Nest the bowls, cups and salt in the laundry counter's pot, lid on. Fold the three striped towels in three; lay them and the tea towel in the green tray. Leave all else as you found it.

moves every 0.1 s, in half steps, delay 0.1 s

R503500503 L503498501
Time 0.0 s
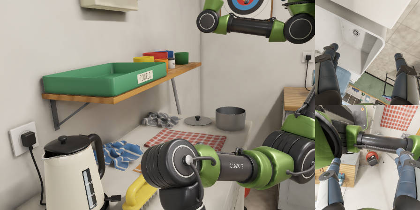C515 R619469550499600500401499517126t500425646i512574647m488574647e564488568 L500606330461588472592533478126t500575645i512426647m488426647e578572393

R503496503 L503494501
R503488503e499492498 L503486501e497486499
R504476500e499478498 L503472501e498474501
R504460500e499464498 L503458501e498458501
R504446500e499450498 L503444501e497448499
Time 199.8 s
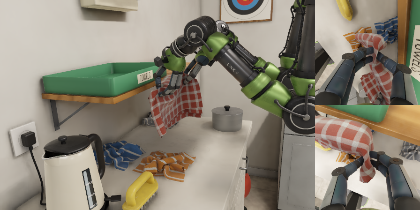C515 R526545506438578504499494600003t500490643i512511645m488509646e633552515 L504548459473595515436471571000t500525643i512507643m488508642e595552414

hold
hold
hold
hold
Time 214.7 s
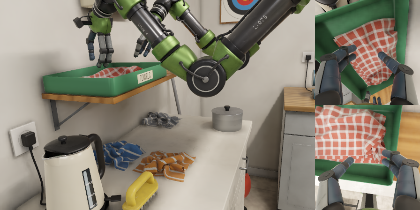C515 R487515506452587510524501597064t500459645i512540647m488541647e581526515 L454517466478596518439473574047t500532646i512469647m488468647e537529429

R569488504501510517500i500499500m500499500 L542508543508542501500t500488500i500513500m500513500
R571492505501510517500 L542510543508542501500t500488500i500513500m500513500
R572494507500510516500 L542512543508542501500t500496499i500504499m500504499
R577500511497512510500 L539516543506542501500t500487495i500511496m500511496
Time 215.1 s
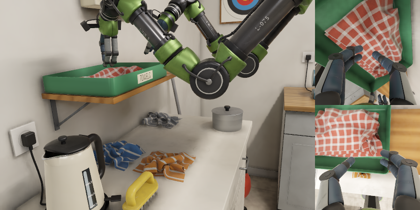C515 R497513507445582514529503596059t500461645i512538647m488538647e589534515 L460519473483595526457469585018t500518646i512483647m488482647e538531428

R580506514497512505500 L537518540506542501500t500498499i500503499m500503499
R582516520494514499500 L534522540503542500500t500488496i500510497m500510497
R584522523492516493500 L530524538503542500500t500483492i500514494m500515494
R585526527493516491500 L530526538500542500500t500502501i500499501m500499501
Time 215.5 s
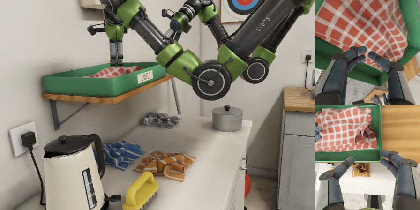C515 R510515509443580516535506593060t500461645i512538647m488538647e601541515 L467522480490594532480466592000t500508642i512492645m488491645e540531429

R586528529491516489500 L528528539500542500500t500496499i500504499m500504499
R588530530491516489500 L530528538500542500500t500509505i500494503m500494503
R588532527490518487500 L530528538502540499500m500496502
R585536527490518485500 L527526535502538499500
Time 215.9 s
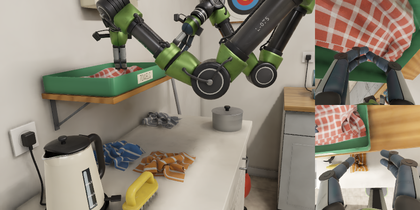C515 R523519513448584517544509589060t500461645i512538647m488538647e610545516 L471527486497594534502466594000t500507643i512493645m488493645e540531431

R578544525489518483500 L526524533500532500500
R566556522488518479500 L522518528500524500500
R556570519489518476500 L519512524500516500500
R546578517489518473500 L515508519
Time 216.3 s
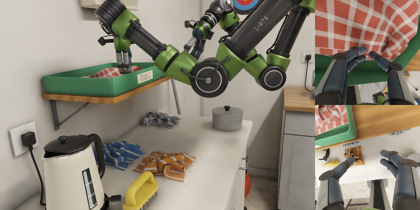C515 R534525516456588517552510585060t500461645i512538647m488538647e617548516 L474530490503594534516466593005t500512645i512490646m488490646e539530432

R542584515489516470500 L512506516
R538584513489516470500 L512504516
R537584514489516470500 L511502514
R536586513488518471500 L511502514
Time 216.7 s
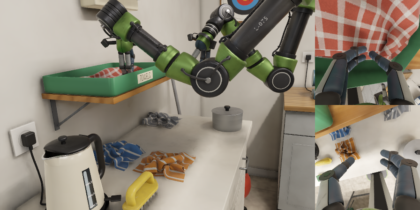C515 R541538518471595514561507579060t500461645i512538647m488538647e625550516 L476531493504594534519466592005t500512645i512490646m488490646e540531434

R536584513488516471500 L511502514
R531572511490514475500 L510502513
R525556509492510481500
R517534505496506488500 L505500506
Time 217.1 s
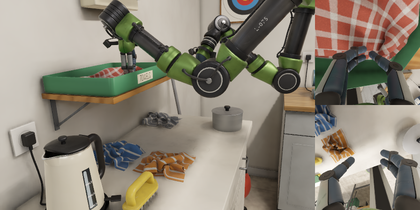C515 R546551520487599509568502573060t500461645i512538647m488538647e631551516 L478532495504594534519466592005t500512645i512490646m488490646e541531435

R508516501498504494500
hold
hold
hold
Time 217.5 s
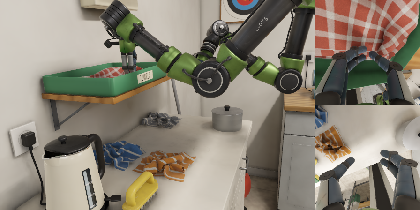C515 R548556521493599507570500571060t500461645i512538647m488538647e633552516 L478532496504594534519466592005t500512645i512490646m488490646e541531435

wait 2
L507498505
L511498511
L517498522
L521498530
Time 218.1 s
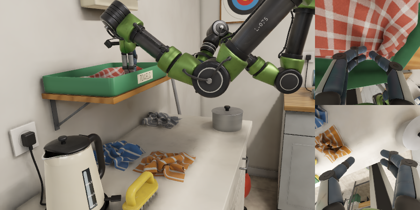C515 R548556521493599507570500571060t500461645i512538647m488538647e633551516 L478532496504594534519466592005t500512645i512490646m488490646e541531435

L523498535
L525498539
L525498539
R503500500 L525498539
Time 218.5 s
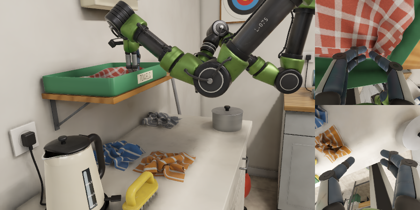C515 R548556521493599507570500571060t500461645i512538647m488538647e633551516 L481532501504594534519466592005t500512645i512490646m488490646e543532437

L527498537
L530500535
L532500534
L533500532
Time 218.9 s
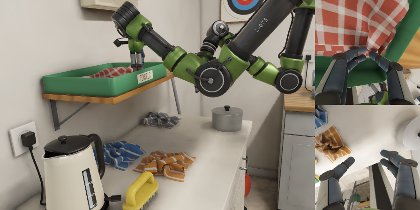C515 R548556521493599507570500571060t500461645i512538647m488538647e633552516 L486532508504594534519466592005t500512645i512490646m488490646e546533440

L532498531
L532498531
L528498526
L523498520
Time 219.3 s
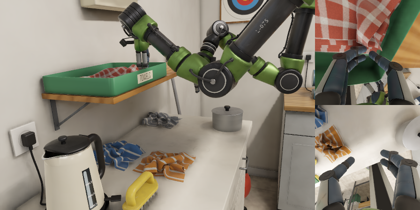C515 R548556521493599507570500571060t500461645i512538647m488538647e633552516 L490532512504594534519466592005t500512645i512490646m488490646e547533442

L514498512
hold
L504498502
hold
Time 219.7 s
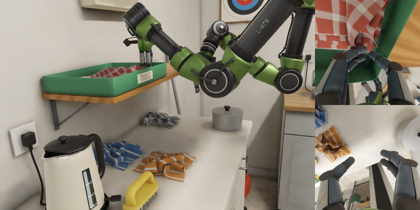C515 R548556521493599507570500571060t500461645i512538647m488538647e633552516 L492532515504594534519466592005t500512645i512490646m488490646e549534443

hold
L498480494
L493462491500500503500
L479444489495502509500
L464438493488504517500
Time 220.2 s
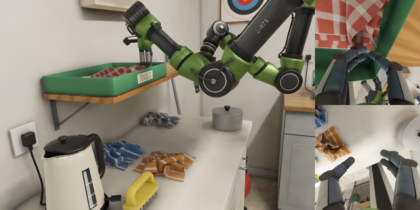C515 R548556521493599507570500571060t500461645i512538647m488538647e633552516 L492529514504594534519466592005t500512645i512490646m488490646e547532444

L453452502480506523500
L447470511475506530500
L447486516472506535500
L448494521470508536500
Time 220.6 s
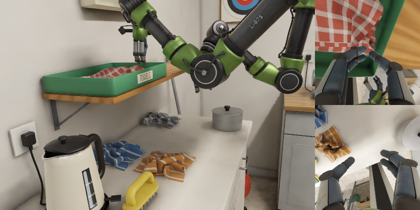C515 R548556521493599508570500571060t500461645i512538647m488538647e633552516 L484523515493597525526478594005t500512645i512490646m488490646e541525449

L448498521471508538500
L448500521471508538500
L446500519471508538500
L446500519471508538500
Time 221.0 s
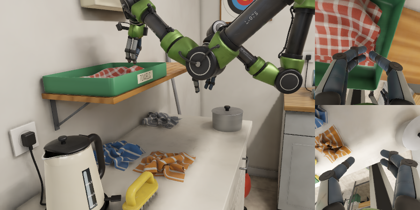C515 R548556521493599507570500571060t500461645i512538647m488538647e633552516 L475523518474596511532498595005t500512645i512490646m488490646e540521456

L446500519471508538500
L449502520472506535500
L457500516476506531500
L467500513481504525500
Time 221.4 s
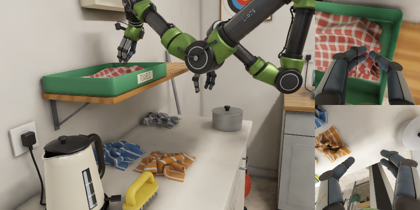C515 R548556521493599507570500571060t500461645i512538647m488538647e633552516 L467523521458591499534516593005t500512645i512490646m488490646e540518460

hold
L492498503495502509500
hold
hold
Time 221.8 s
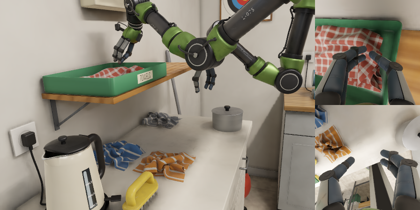C515 R548556521493599507570500571060t500461645i512538647m488538647e633552516 L462523523448585493534528590005t500512645i512490646m488490646e541516462

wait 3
L502500496
L501500494
hold
hold
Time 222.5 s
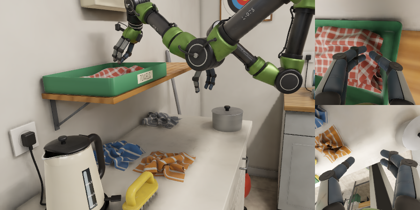C515 R548556521493599507570500571060t500461645i512538647m488538647e633552516 L462523522448585493534528590005t500512645i512490646m488490646e541517462

hold
hold
L504498489504498492500
L507498477508496484500
L508496458512492473500
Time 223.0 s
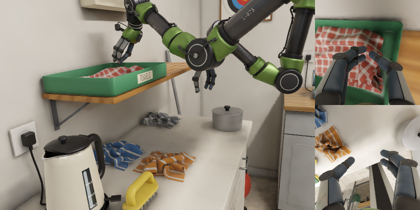C515 R548556521493599507570500571060t500461645i512538647m488538647e633552516 L462523522449586494534527590005t500512645i512490646m488490646e540517461

L511496446514490463500
L512496437518490458500
L514496433520490454500
L514498433521490453500
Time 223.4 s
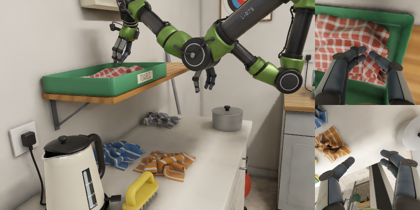C515 R548556521493599507570500571060t500461645i512538647m488538647e633552516 L464523514466594498533513593005t500512645i512490646m488490646e535516456

L515498432521490453500
L515500432520490454500
L518506432519490457500
L521526443514492466500
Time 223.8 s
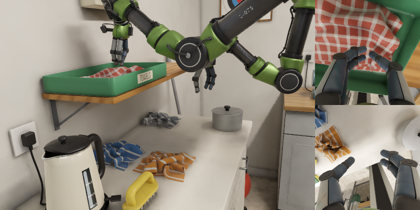C515 R548556521493599507570500571060t500461645i512538647m488538647e633552516 L466523505488599507530497595005t500512645i512490646m488490646e531515450

L527546456
L531552478
L536548497
L540532519
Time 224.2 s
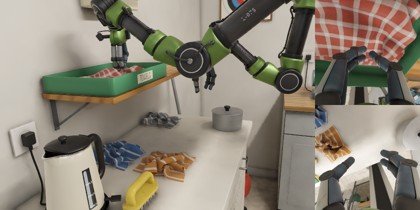C515 R548556521493599507570500571060t500461645i512538647m488538647e633552516 L469529497502599512525488596005t500512645i512490646m488490646e532519443

L541518536
L540506545
L541500549
L541498549
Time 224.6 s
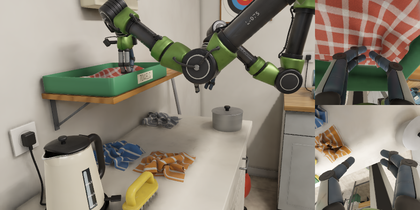C515 R548556521493599507570500571060t500461645i512538647m488538647e633552516 L476533502502599512525488596005t500512645i512490646m488490646e537524445

L544498549
L544500549
L544496547
L540482537
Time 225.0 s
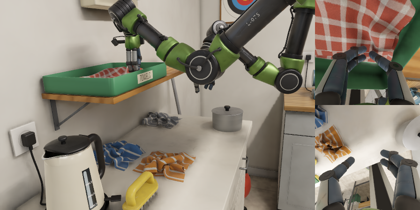C515 R548556521493599507570500571060t500461645i512538647m488538647e633552516 L482533510502599512525488596005t500512645i512490646m488490646e540525449

L534464527
L526446513
L520434502
L515438496
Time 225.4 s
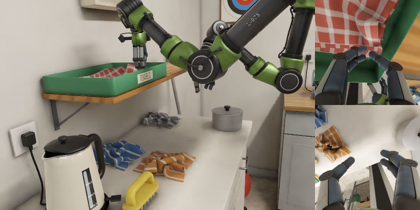C515 R548556521493599507570500571060t500461645i512538647m488538647e633552516 L487529514502599512525488596005t500512645i512490646m488490646e541524451

L511448494
L509466495
hold
hold
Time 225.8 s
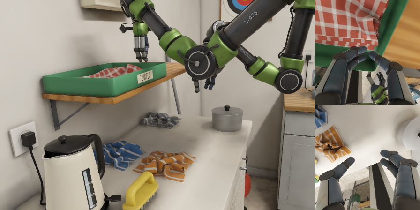C515 R548556521493599507570500571060t500461645i512538647m488538647e633552516 L488521514502599512525488596005t500512645i512490646m488490646e539521453

hold
hold
R498506484495502507500t500504500i500496500m500496500 L505494483501496504500t500505500i500495500m500495500
R492514471489504511500t500510500i500495500m500495500 L508492468502492509500t500513500i500486500m500486500
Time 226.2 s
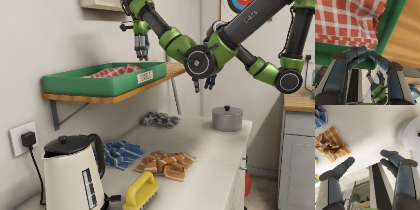C515 R548556521493599507570500571060t500461645i512538647m488538647e633552516 L489520514502599512525488596005t500512645i512490646m488490646e539521453

R489520457484506518500t500506500i500495500 L511490453501490514500t500517500i500483500m500483500
R487522451480506520500t500505500i500495500m500495500 L513488446502488516500t500513500
R488524449480506523500t500503500i500495500m500495500 L513486446502488519500
R486526447480506523500i500495500m500495500 L513488446502488519500
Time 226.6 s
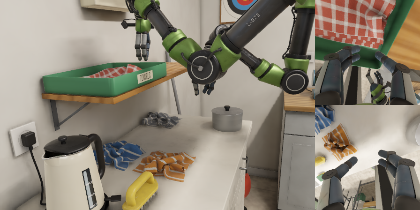C515 R546559515484599500572512569047t500468645i512532647m488532647e638552515 L489518507494599513521488597037t500528645i512474646m488474646e541525450

R486528447480506523500t500507499i500495499m500495499 L514488443502486519500
R484528447479506525500t500501500i500498500m500498500 L515488442502486519500
R484528444479506525500t500508499i500493499m500493499 L516488436504484518500
R483530442477508526500t500498501i500500501m500500501 L518488435504484518500
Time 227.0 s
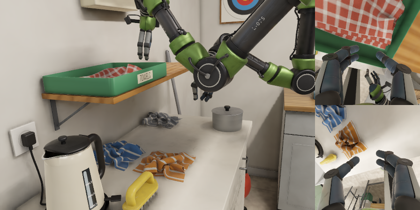C515 R542564505470595489571530564037t500473645i512527646m488527646e649552513 L491516497482597514514488598040t500529645i512472646m488472646e546531444

R483532440477508526500i500501500m500501500 L520490428505484516500
R482532438475508527500 L523492426504482515500
R482532435474508528500 L525494422507482512500
R481534434472508529500 L526496421507480509500
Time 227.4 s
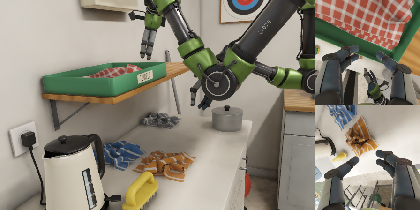C515 R539568497459589480569545557039t500471646i512528646m488528646e656552513 L493515488474595515507486599040t500529645i512472646m488472646e549535440

R481538431472508529500 L528498419509480505500
R478538431474508531500 L528498416508478504500
R479540428472510532500 L532498414510478503500
R478538433471512531500 L532502411510476503500
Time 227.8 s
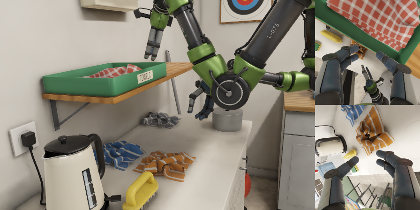C515 R534573486444577470562563547040t500471646i512528646m488528646e662551514 L497515475468593517497481598040t500529645i512472646m488472646e554540433

R482538461475522523500 L533510413511476501500
R485536494480532513500 L533522416509474498500
R487536523485540504500 L531540427508472494500
R490534539487542500500 L528560442504470489500
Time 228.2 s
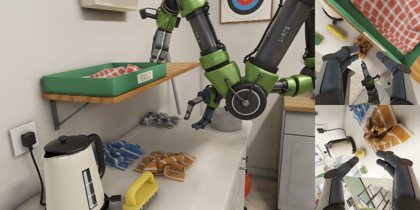C515 R531579480432566468558575531040t500471646i512528646m488528646e664551516 L501517461466592518484476596040t500529645i512472646m488472646e561545425

R493534549490544497500 L525576457503470485500
R497536554492546493500 L521586468501472482500
R499538557495546491500 L519592475500472480500
R502540557496546485500 L517594479498474481500
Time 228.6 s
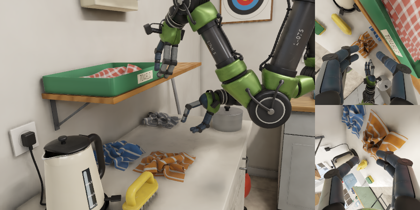C515 R529584488427565481564576512040t500471646i512528646m488528646e665550517 L504528454471595515467476591040t500529645i512472646m488472646e574549419

R505542555496544482500 L516594482498474481500
R507542551497542480500 L518594484499476483500
R508538537499538476500 L517594486498478484500
R509530521498532471500 L518592491497480487500
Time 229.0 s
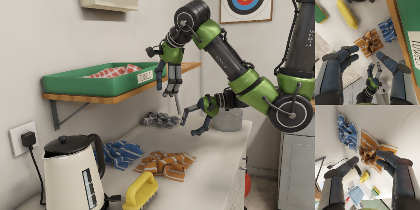C515 R530592497431573497573568492040t500471646i512528646m488528646e664551518 L507545451480598510451482585040t500529645i512472646m488472646e588552416

R508520504497526467500 L516590495496482488500
R507512489494520464500 L516588498496482488500
R508508481494518464500 L516586498497484490500
R507504477493516462500 L516584498497484490500
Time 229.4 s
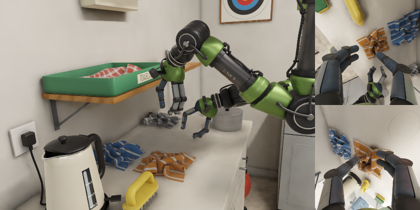C515 R531595497445584503582554480040t500471646i512528646m488528646e658552517 L509559450486599506442487581040t500529645i512472646m488472646e597552414

R507504477494514464500 L516580498497486490500
R507502477494514464500 L516578498497486492500
R505502478496514465500 L514576499497486492500
R507502479494514467500 L514574499497488492500
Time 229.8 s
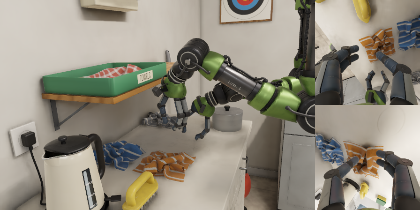C515 R532596494462593504588537471040t500471646i512528646m488528646e650552515 L511572450491600503435492576040t500529645i512472646m488472646e603552412

R505502481494512467500 L513570500497488492500
R505502483494512469500 L513568500497488492500
R505502483495512471500 L513566500497488492500
R505502483495512471500 L513564500497488492500
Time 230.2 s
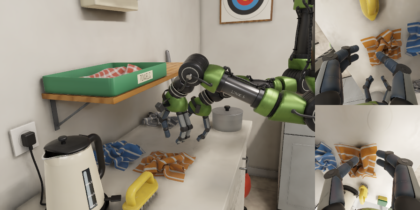C515 R532596491479598502591521464040t500471646i512528646m488528646e642552512 L513583450495600501430496572040t500529645i512472646m488472646e607552411

R505504483495512471500 L513562500498490494500
R503502485496512472500 L513560500498490494500
R504502486496512472500 L513560500498490494500
R504502486496510475500 L510554500498490494500
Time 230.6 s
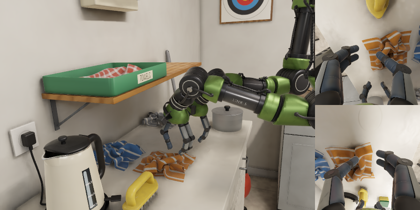C515 R533597488494600501591506458040t500471646i512528646m488528646e634552509 L514593450499600499426500568040t500529645i512472646m488472646e608552410

R504502489496508482500 L510540500499492496500
L506522501
R503500498499502496500
hold
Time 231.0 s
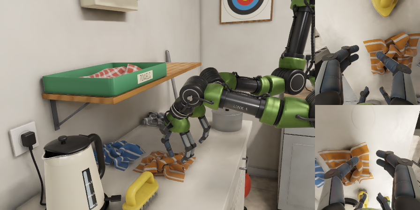C515 R534598487502600499589498455040t500471646i512528646m488528646e630551508 L515598450501600499424502565040t500529645i512472646m488472646e609552410

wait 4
L501498502
R500500500
hold
hold
hold
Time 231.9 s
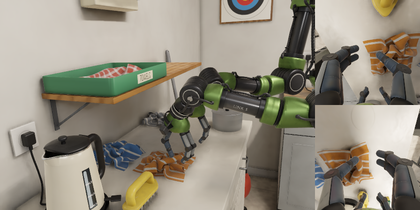C515 R533598487502600499589498455040t500471646i512528646m488528646e630551508 L515598450501600499424502565040t500529645i512472646m488472646e609552410

R503498500
hold
R503502500 L503502500
R501516502500496500500 L505514503
R498534504500490500500 L506532508
R495556509500484500500 L509556511
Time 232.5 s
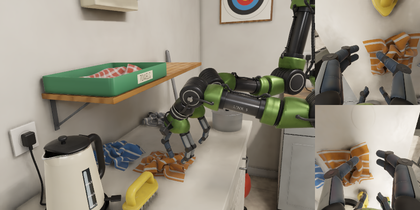C515 R533599487502600499590498456040t500471646i512528646m488528646e630551508 L515599450501600499424502565040t500529645i512472646m488472646e609552410

R493574511500480500500 L510574515
R492576509500480500500 L511576514
R493568508500484500500 L509568511500500500500
R497552505 L506554508
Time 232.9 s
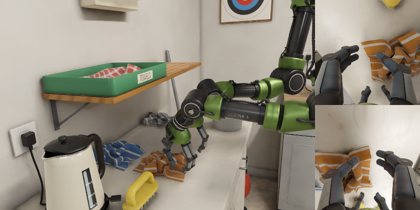C515 R532611489503600500594497466040t500471646i512528646m488528646e629551508 L517611452502600499424502565040t500529645i512472646m488472646e609552409

R501540502 L504540505
R503528500 L504528502
R503518500 L503518500
R503510500
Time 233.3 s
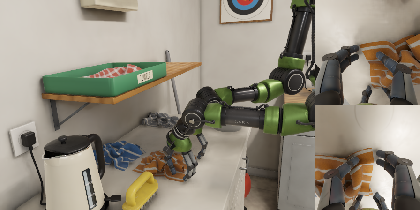C515 R531616489502600500595498468040t500471645i512528646m488528646e629551508 L517617453502600499424502565040t500529645i512472646m488472646e609552409

hold
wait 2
R503504500499500498500 L502502499
R504498499
R506492501
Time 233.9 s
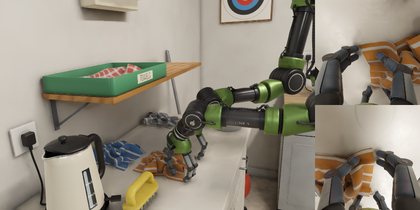C515 R531616489501600500595499468039t500472645i512528646m488528646e629551508 L517617453501600499424501565039t500529645i512472646m488472646e609552409

R507486499t500498500
R510486497t500498500
R516492495t500499500 Lt500501501
R516502495t500501500
